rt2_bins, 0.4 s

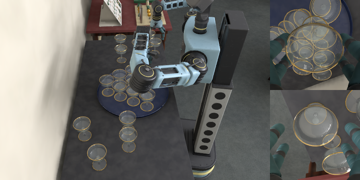R 296 -425 145, 0 0 -100, 100 -6 -1, 91, tips 19 -53 131, 19 53 132, -19 53 131, -19 -54 132. L 324 94 249, 0 1 -100, 35 94 1, 69, tips 19 42 131, 19 -43 131, -19 -44 131, -19 42 131. Base. Camera 197 1126 1080, 12 -72 -69, -99 -15 -1

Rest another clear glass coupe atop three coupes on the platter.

0 128 130 128 128 128 128 48 128 128 128 128 128 128 128 128 128 128 128 128 128 129 127 128 128 128 131 128 128 128 128 128 128 128 128 128 128 128 128 128 128 128
